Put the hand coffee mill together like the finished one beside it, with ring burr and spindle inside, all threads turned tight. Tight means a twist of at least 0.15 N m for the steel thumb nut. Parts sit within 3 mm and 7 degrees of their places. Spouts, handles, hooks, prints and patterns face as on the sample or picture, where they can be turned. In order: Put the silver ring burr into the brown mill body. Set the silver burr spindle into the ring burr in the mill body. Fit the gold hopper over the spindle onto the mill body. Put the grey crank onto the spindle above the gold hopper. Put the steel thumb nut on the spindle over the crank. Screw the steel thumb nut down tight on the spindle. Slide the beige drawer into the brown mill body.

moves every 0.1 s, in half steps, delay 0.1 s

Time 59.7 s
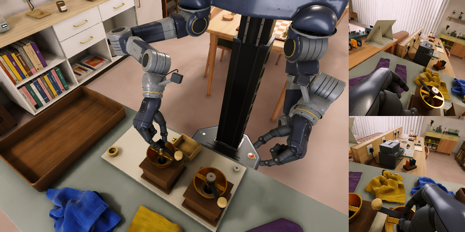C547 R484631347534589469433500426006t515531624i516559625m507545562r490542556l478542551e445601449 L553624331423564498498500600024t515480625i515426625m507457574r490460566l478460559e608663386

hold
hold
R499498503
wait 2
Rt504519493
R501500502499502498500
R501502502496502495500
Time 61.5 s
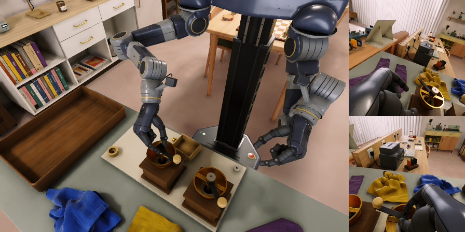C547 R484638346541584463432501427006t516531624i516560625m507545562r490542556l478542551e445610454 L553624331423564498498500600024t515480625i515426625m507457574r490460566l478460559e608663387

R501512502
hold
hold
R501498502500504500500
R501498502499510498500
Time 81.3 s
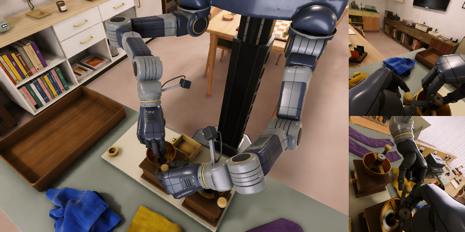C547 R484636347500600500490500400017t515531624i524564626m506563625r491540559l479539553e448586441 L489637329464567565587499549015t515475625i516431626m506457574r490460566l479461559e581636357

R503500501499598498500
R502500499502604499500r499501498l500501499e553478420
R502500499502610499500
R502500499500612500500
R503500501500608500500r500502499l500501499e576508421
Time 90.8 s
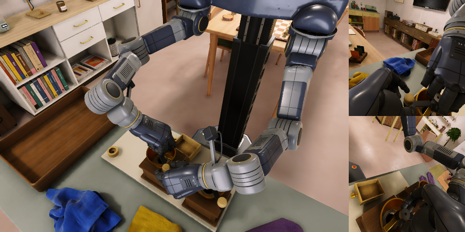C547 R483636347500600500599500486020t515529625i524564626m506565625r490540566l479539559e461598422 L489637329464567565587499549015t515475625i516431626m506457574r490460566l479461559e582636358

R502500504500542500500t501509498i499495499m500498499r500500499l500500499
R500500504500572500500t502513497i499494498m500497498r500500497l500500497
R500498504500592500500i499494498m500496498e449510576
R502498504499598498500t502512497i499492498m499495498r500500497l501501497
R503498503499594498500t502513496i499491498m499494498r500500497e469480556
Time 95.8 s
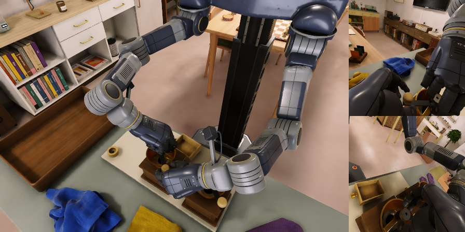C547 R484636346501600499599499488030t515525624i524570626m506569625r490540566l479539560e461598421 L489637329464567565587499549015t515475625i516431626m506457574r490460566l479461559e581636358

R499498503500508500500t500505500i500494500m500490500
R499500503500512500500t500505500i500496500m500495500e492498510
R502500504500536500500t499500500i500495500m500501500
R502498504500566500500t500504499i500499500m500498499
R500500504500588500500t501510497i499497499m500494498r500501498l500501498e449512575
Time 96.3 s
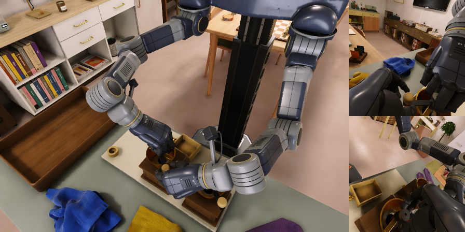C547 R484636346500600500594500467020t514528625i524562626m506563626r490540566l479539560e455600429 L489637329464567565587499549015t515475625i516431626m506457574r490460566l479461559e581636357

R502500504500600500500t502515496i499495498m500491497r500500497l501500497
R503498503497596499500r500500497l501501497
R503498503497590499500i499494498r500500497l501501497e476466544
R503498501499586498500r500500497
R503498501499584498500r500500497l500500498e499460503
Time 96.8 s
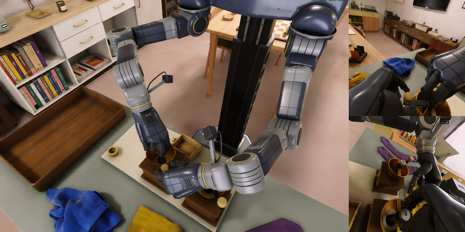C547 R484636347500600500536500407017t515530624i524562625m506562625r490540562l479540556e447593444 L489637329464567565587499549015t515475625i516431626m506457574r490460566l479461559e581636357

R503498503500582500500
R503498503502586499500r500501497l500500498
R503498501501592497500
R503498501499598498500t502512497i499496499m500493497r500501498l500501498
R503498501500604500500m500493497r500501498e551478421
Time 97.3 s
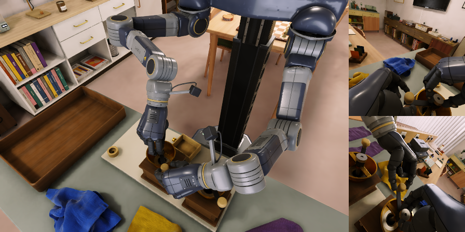C547 R484636347500600500456500410017t515530624i524562625m506562626r490541558l479540553e452584435 L489637329464567565587499549015t515475625i516431626m506457574r490460566l479461559e581636357

R502498499500610500500t502514496i499495498
R502500499500612500500r499501499l500501499e574496413
R503500501500608500500r499501499
R502498504502598499500e574506432
R502498504502578499500e563494451
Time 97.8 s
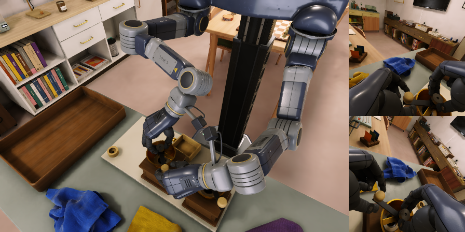C547 R484636346500600499401500488018t516530624i524562625m507562625r490542556l478542551e470583414 L489637329464567565587499549015t515475625i516431626m506457574r490460566l479461559e581636357

R502498504500542500500
R502498504500512500500t500511497i499495499r500501500
Rt500509497i499497499m499494497
Rm499494498
R499498503500498500500t500506499i500498500m500497499
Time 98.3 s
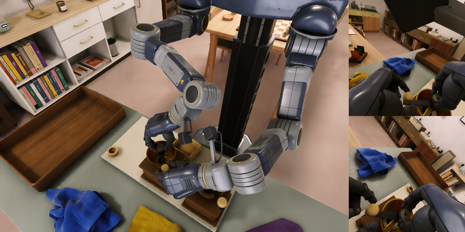C547 R484636347500600500401500515018t516529624i523562625m506562625r490543556l478542551e474582411 L489637329464567565587499549015t515475625i516431626m506457574r490460566l479461559e581636357

R501498502500492500500t500501500i500499500m501500500
R501498502500478500500t500499500i500501500m501501500e486488513
R499498503500450500500t500498500i500503500m500503500
R499498503500424500500t500497500i500504500m500504500
R502498504499406498500t500496500i500505500m500506500r500499501l500499501e433490564
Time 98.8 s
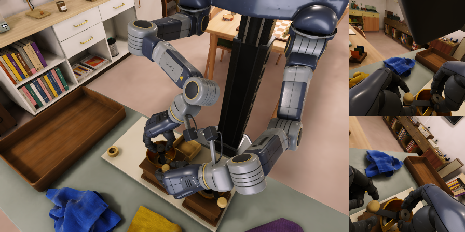C547 R484636346500600500400500496022t516527624i524564625m507564626r490543556l478542551e470580414 L490637329464567565587499549015t515475625i516431626m506457574r490460566l479461559e581636357

R502498504499394498500t500497500r500500503l500500503
R500498504500390500500r500499504l501498505e431506583
R502500504498394501500t499500500r500497505l500499503e440514581
R501500502497400499500r500498505l501498505e453520570
R501498502499406498500r500499505e466522555
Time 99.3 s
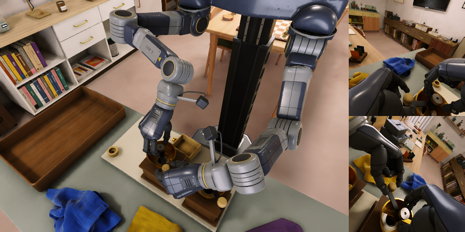C547 R484636347499600500446500416031t516524624i524569625m507570626r490541560l478540555e453580434 L489637329464567565587499549015t515475625i516431626m506457574r490460566l479461559e581636357

R501498502499412498500
R500498500499416498500r500500502
R498498501498418501500l500500501e493554508
R498500501498418501500
R501500502500416500500
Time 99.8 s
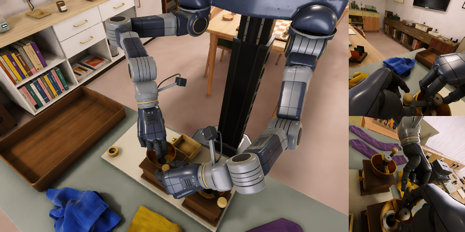C547 R484636347500600500533500406031t515524624i524569625m507570626r490540566l478539559e447593443 L489637329464567565587499549015t515475625i516431626m506457574r490460566l479461559e581636357

R503500501500408500500e528554447
R503500501499400503500
R503502501499400503500
R503498501498404501500
R501496502500428500500
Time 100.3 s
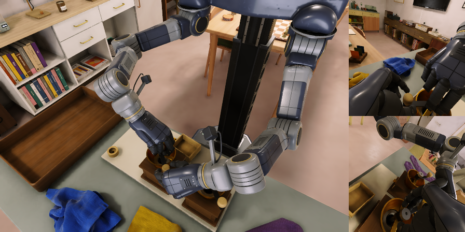C547 R484636347500600500594500465031t515524624i524569625m507570626r490540566l478539560e458599425 L489637329464567565587499549015t515475625i516431626m506457574r490460566l479461559e581636358

R501498502500466500500
hold
hold
hold
hold
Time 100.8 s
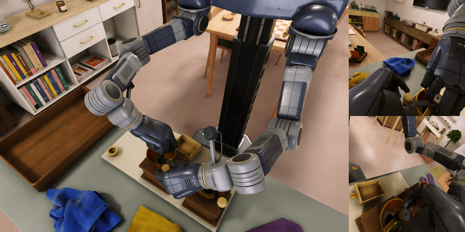C547 R484636346501600500599499489031t515524624i524569625m507570626r490540566l478539560e462598421 L489637329464567565587499549015t515475625i516431626m506457574r490460566l479461559e582636358

R499500503501504502500t500505500i500496500m500495500
R499500503501506502500i500490500m500494500
R500498504500508500500t500505500i500495500m500494500
R500498504498512501500t500505500i500494500m500494500
R500500504498538501500t500503499i500498499m500498499e469508537
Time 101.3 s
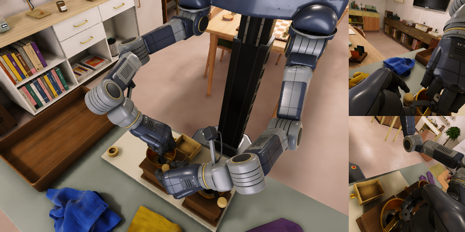C547 R484636347500600500599500485021t515528625i524563626m507564626r490540566l478539560e461598422 L489637329464567565587499549015t515475625i516431626m506457574r490460566l479461559e582636358

R501500502500566500500t501508498i499495499m499496498r500500498l501500498
R500500504499588498500t502514496i499494498m499494497r500500497e450510572
R502498504499600498500t502514496i499493498r500500497l501501497
R502498504499596498500t502514496i499491497m500492497r500500497
R503498503499590498500r500500497l501500497e477466541
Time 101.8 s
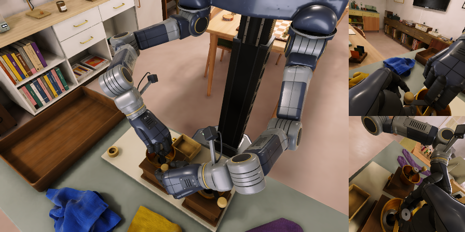C547 R483636347500600500564500423018t515530624i524562626m506563625r490540563l479539557e448599441 L489637329464567565587499549015t515475625i516431626m506457574r490460566l479461559e581636357

R503498501500586500500r500500497l500500498
R503498503500582500500t502514496i498492498r500500497l500500498e499460503
R505498502499582498500r500501497l500500498
R504498500499586498500
R503498501500592500500r500501498l500501498
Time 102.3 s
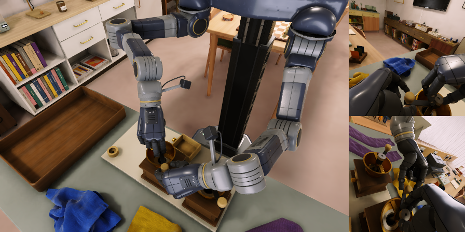C547 R484636347500600500490500400017t515530624i524562626m507563625r490541558l479540553e448588441 L489637329464567565587499549015t515475625i516431626m506457574r490460566l479461559e581636357

R503500501500598500500
R502500499500606500500e551478421
R502498499500610500500r500501499l500501499
R500498500500610500500e574494413
R501500502500608500500
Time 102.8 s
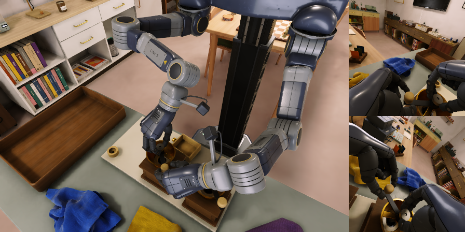C547 R484636346500600499413500451017t515530624i524562626m507563625r490542556l478541551e462583421 L489637329464567565587499549015t515475625i516431626m506457574r490460566l479461559e581636357

R502500504502600499500r499501499e575498434
R502500504502578499500e566482452
R502498504500540500500
hold
hold
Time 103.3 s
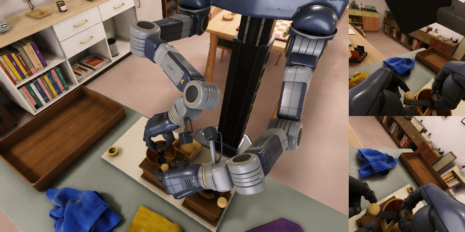C547 R484636346500600500401500514017t515530624i524562626m507563625r490543556l478541551e474581411 L490637329464567565587499549015t515475625i516431626m506457574r490460566l479461559e581636357

R499498503500494500500t502512497i499493498m499494498
R501498502500486500500t501505499i499497499m500498499
R501498502500462500500t500499500i500501500m500501500
R501498502500438500500t500498500i500502500m500502500e456486538
R499498503499420498500t499497500i500503500m500503500
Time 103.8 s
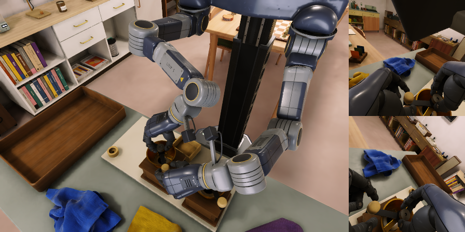C547 R484636346500600500400500494020t515528625i524563626m506564626r490543556l478541551e469579416 L490637329464567565587499549016t515475625i516431626m506457574r490460566l479461559e581636357

R500500504499408498500t500496500i500504500m500504500e437486564
R500500504500402500500t500496500i500506500m500505500r500500503l500500502
R502498504498402501500t500498500r500499503l500499503
R501498502498402501500r500498507l501497504e447518571
R501498502500402500500r500499504l501498505
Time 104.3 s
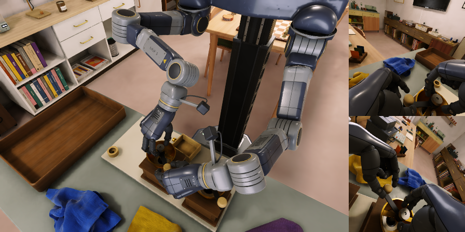C547 R484636347500600500441500420031t515524625i524570626m506570626r490542559l478541553e453579435 L489637329464567565587499549016t515475625i516431626m506457574r490460566l479461559e581636357

R501498502499408498500l500500503e467526553
R501498502499416498500i500499500r500500502l500501503
R498498501499418498500l501500502e484546523
R500498500499418498500r500500502
R500500500498418501500r500500502l501500501
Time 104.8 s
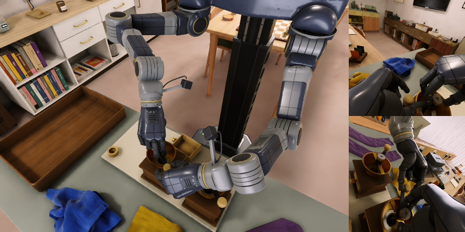C547 R484636347500600500519500402031t515524625i524569626m506570626r490541564l478539559e447589444 L489637329464567565587499549016t515475625i516431626m506457574r490460566l479461559e581636357

R501500502498418501500l500500501e512550473
R501500502498430501500
R503498501498460501500
hold
hold
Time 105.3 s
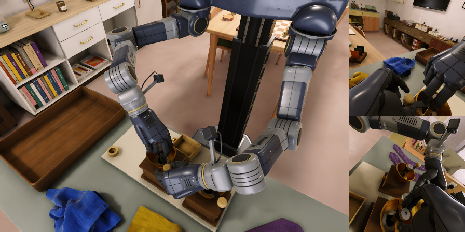C547 R484636347500600499568499427031t515524625i524569626m506570626r490541565l478539560e449597439 L489637329464567565587499549016t515475625i516431626m506457574r490460566l479461559e581636357

hold
R502500504500502500500t500506500i500493500m500494500
R502500504500506500500m500489500
R501500502501508502500t500505500i500492500m500494500
R499498503501512502500t500501499i500497499m500499499
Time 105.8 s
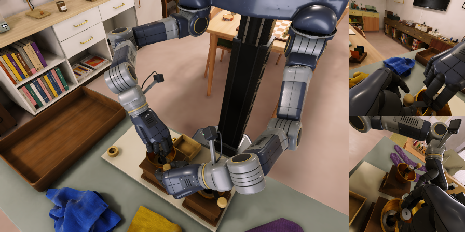C547 R484636347501600499567499426021t515528625i524564626m506564626r490541565l478539560e449597439 L489637329464567565587499549016t515475625i516431626m506457574r490460566l479461559e581636357

R502498504500534500500t501505498i499497498m500498498l501500499e492480515
R502500504500558500500t501510497i499496498m500496498r500500498l501500497
R501498502500572500500t501509498r500500497
R501496502500578500500l501500497
R503498501499582498500i499496499m500495498r500500497l501500497
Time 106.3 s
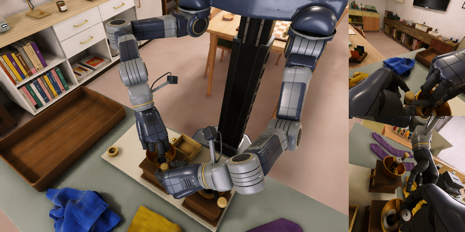C547 R484636347500600500526500404018t515530624i524561625m507564625r490541563l479539557e447587444 L489637329464567565587499549016t515475625i516431626m506457574r490460566l479461559e581636357

R503498501499582498500t501509498i499495499m499494498r500500497
R503498501500584500500t501510498l500500498
R503498501500592500500r500501497l500500498
R503498501499598498500t501509498m500495498l500500498
R502498499499598498500t501510497m500494498r500501497l500501498e555482424
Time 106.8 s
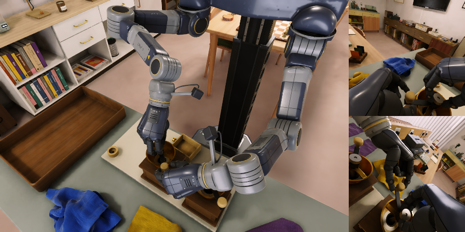C547 R484636347500600500448500414018t515530624i524561625m506563625r490541559l479539553e454577433 L489637329464567565587499549016t515475625i516431626m506457574r490460566l479461559e581636357

R502498499500598500500i499495498
R501498502500598500500r500501498l500501499
R501500502500596500500l500501499e568512429 Li499502499
R501498502502590499500t503508498i499497499m500495498r500501499l500501499
R502498504502572499500t504507499i499498500
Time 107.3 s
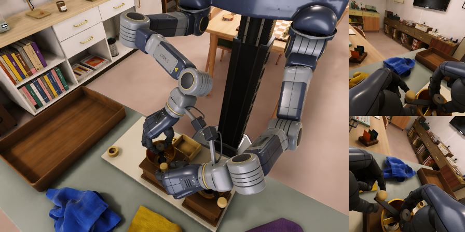C547 R484636346500600499401500488017t512530624i524560625m506563625r490542556l478541551e471578414 L489637329464567565587499549016t515475625i515431626m506457574r490460566l479461559e581636357

R500498504500540500500t505508498 Li500503500
Rt505510498
Rt504510498
Rt502509498i500498499
Rt502510498i500497499m500494498 Li500502499
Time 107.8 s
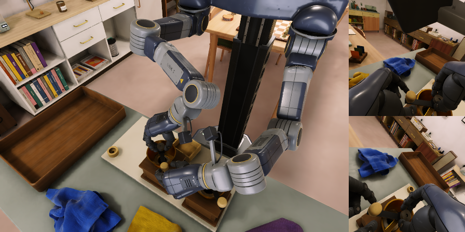C547 R484636347500600499401500514017t515530624i523560625m506564625r490543556l478541551e474580412 L489637329464567565587499549015t515475625i515432626m506457574r490460566l479461559e581636357

R501500502500498500500t501506499i500498500m500496499 L501498502500502500500
R501500502500492500500t500501500i499500500m500499500 Li500502499
R499500503500480500500t500499500i499502500m500501500 L497498503500504500500
R499500503500462500500t500498500i500503500m500503500e476488520 L495498503500506500500
R502498504500442500500t500497500i500504500m500504500 L491498500498510501500
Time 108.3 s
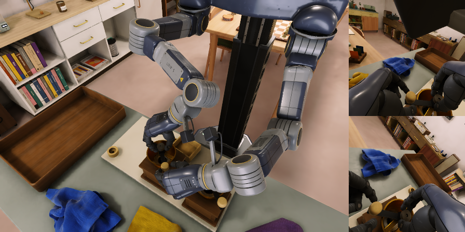C547 R484636346500600500400500506019t515528625i523561625m506564626r490543556l478541551e473579413 L489637329465567566588499547015t515475625i515433625m506457574r490460566l479461559e581635357

R500498504500426500500t500495500i500507500m500505500r500499502l500499501e451484547 L488498499498518501500i500499501
R500498504498422501500t500497500i500507500m500503500r500497503l501498503 L486500498500522500500
R499498503498426501500i500504500r500498506l501498505 L482498499500524500500
R501498502500442500500r500499504e461500545 L485498500500520500500
R502498504500470500500r500500503 L495498503500510500500
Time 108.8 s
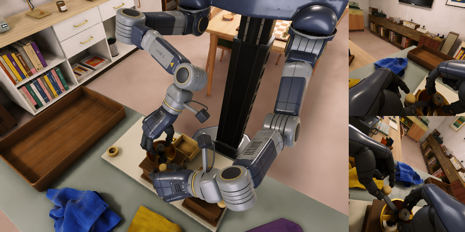C547 R484636347500600500420499440031t515524625i523569625m506570626r490540561l479539555e459576427 L486637328478567571595500530015t515475625i515432626m506457574r490460566l479461559e572622353

R503498503r500500502l500501503
Rr500500502 L503498503
Rr500500502l500500502 L503498501
Rr500500502l500500501
Rt500506500i500493500m500494500r500500502l500499501
